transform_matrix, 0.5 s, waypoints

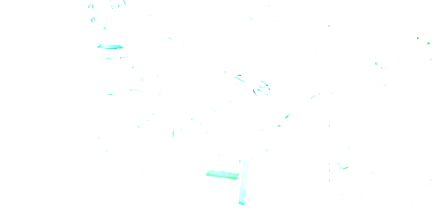R 431 -89 179, 0 0 -100, 0 -100 0, 128. L 277 553 102, 0 0 -100, 88 -47 0, 17. Base. Camera -231 837 403, 73 -58 -36, -62 -79 1
right matrix: 1.000 -0.001 -0.001 0.431 -0.001 -1.000 0.000 -0.089 -0.001 0.000 -1.000 0.179; gripper: 0.128
left matrix: 0.473 0.881 -0.002 0.277 0.881 -0.473 -0.002 0.553 -0.003 -0.001 -1.000 0.102; gripper: 0.017
base: 0.000 0.000 0.000

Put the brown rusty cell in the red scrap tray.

left matrix: 0.472 0.881 -0.002 0.276 0.881 -0.472 -0.001 0.553 -0.002 -0.001 -1.000 0.095; gripper: 0.012
